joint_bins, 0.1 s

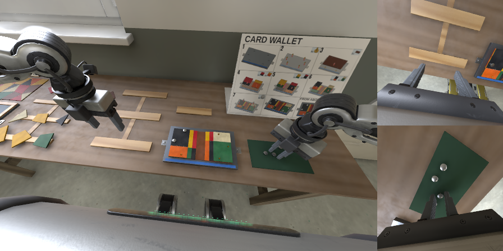R joints 60 73 -77 128 -106 83 -77, 323 -281 26, 0 0 -100, -75 -66 0, 21. L joints 109 75 -110 133 -87 87 56, 315 275 123, 0 1 -100, -3 -100 -1, 72. Torso joints 331. Base. Head 5 54. Camera 113 7 434, 58 6 -81, 10 -100 0

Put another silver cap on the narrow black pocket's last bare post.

127 128 128 127 127 127 128 49 128 128 128 128 128 128 128 167 128 128 128 128 128 128
